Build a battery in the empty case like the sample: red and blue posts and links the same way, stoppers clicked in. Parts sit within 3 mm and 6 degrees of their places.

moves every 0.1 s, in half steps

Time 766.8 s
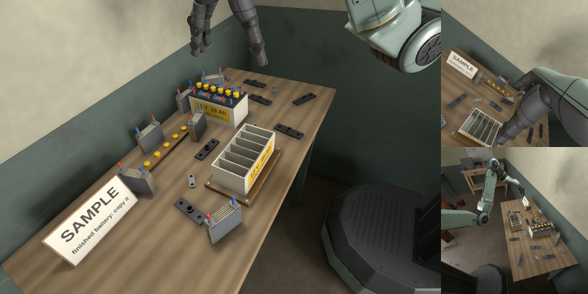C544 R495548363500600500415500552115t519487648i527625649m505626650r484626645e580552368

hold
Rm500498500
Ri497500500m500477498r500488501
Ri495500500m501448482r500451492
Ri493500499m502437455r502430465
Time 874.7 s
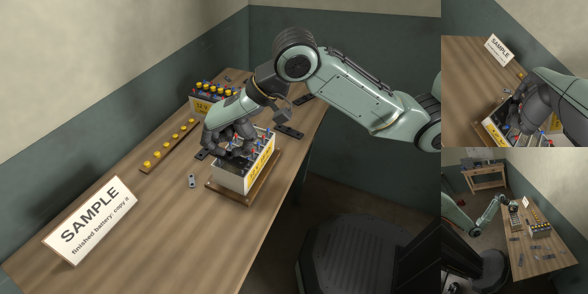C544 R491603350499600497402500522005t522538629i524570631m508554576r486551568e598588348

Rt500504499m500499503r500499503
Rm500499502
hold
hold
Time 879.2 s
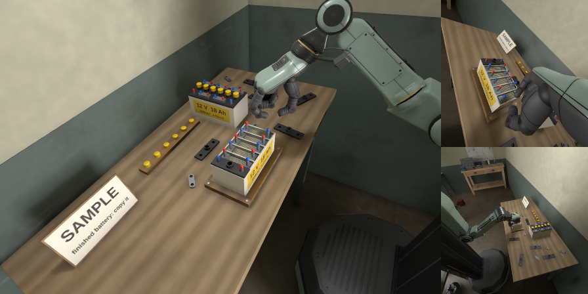C544 R524605385499600495401499490012t522534629i523579631m508552590r486549580e612589348

R571548575503482497500
R564558570503484497500
R553570557500488498500
R538570541500490498500
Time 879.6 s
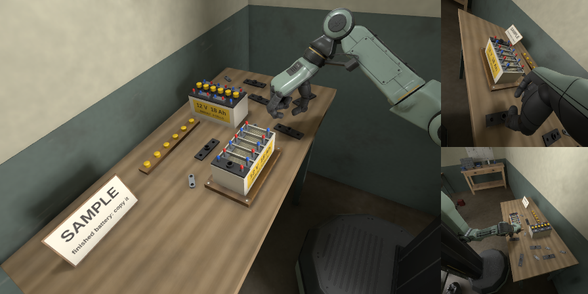C544 R537618399500600495402499479012t522534629i523579631m508552590r486549580e613589347

R521556523
R508536508
R502516500502500498500
R500504500
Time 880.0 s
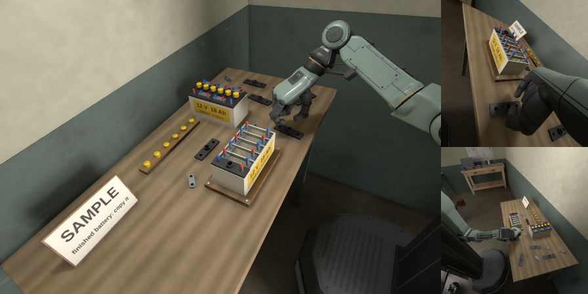C544 R539625401501600496403500477012t522534629i523579631m508552590r486549580e614589346

hold
hold
hold
R500510500
R500520500
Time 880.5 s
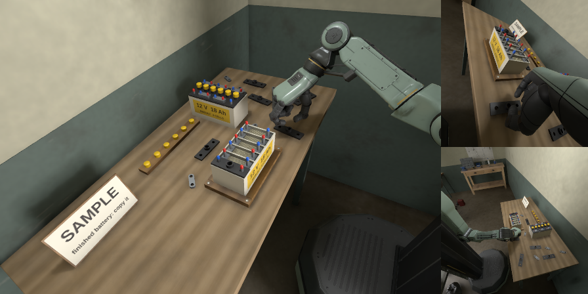C544 R539626401501600497403500477012t522534629i523579631m508552590r486549580e614589346

R498526500
R498526500500502500500
R500522500
R500516500
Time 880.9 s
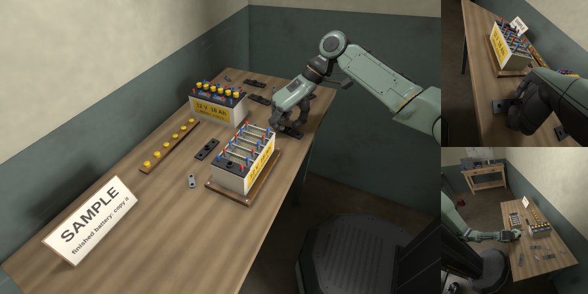C544 R539631401501600496402500478012t522534629i523579631m508552590r486549580e614589345

R500508500
R500502500
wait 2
Rt500503500i500496500
Rt500505500i500495500
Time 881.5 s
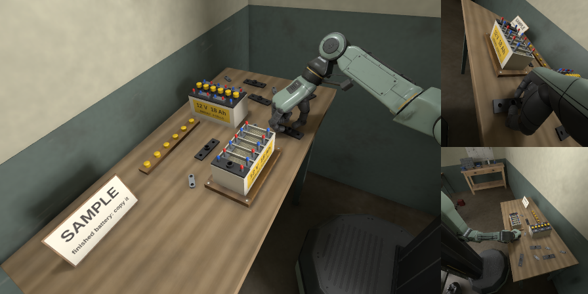C544 R539632401501600497402500478010t522535629i523576631m508552590r486549580e615589345

Ri501495500
Ri501494500
Ri500495500
Rt500501500i500495500
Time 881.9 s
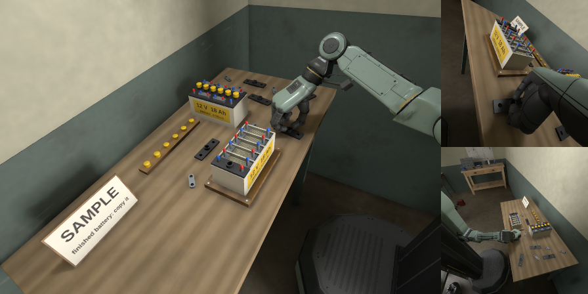C544 R539632401501600497402500478004t522538629i524571631m508552590r486549580e614589345

Rt500499499i500499499
Rt501501498i501497497m500500498r500500498
R500492500t501502498m500499496r500500496
R500474498t501505499i501496499
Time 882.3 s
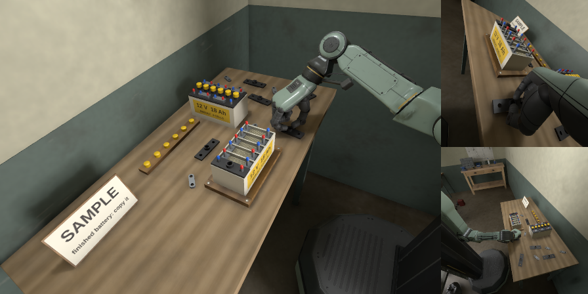C544 R539631401501600497402500478004t522538628i525570630m508552587r486549577e614589345

R495448495m500500496r500500497
R488422487500498500500t500506498i500495498m500500496r500500497
R475408474t500507497i501493497m500500496r500500497
R458406458500496500500m500500496r500501497
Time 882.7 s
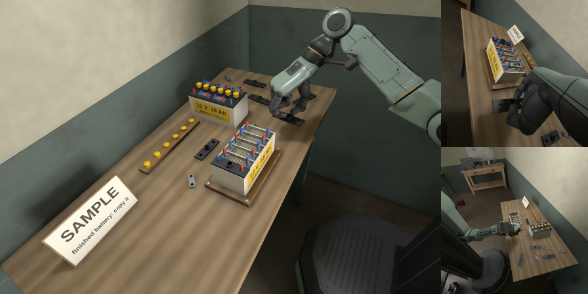C544 R535613397501600497403500477003t522538629i524569631m508552582r486549573e613589347

R442418440498494500500m500500496r500501497
R430434429498494500500
R423452422498494500500m500501497r500501497
R419468414498492502500
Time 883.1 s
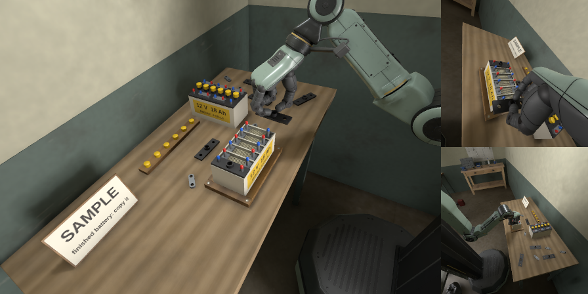C544 R519600381502600497404501473004t522538629i525569631m508553577r486550569e606588353

R415482412498492502500
R413494411500494502500t501507497m500501499r500501498
R418504416500494502500
R428514427498494502500
